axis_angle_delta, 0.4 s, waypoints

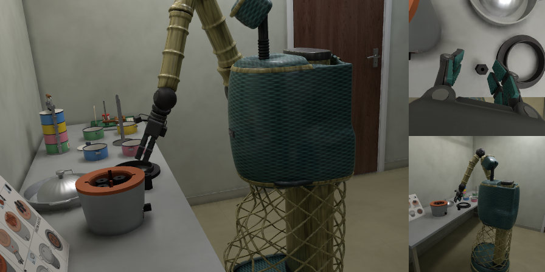R 552 -18 157, 44 -10 -89, -21 -98 0, 62. Base. Camera 686 1503 639, -23 -93 -27, -96 26 -8

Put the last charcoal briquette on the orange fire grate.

position: -1.6 -2.8 -2.7; rotation: -0.01 0.01 -1.00 12.4
base: 0.0 0.0 0.0
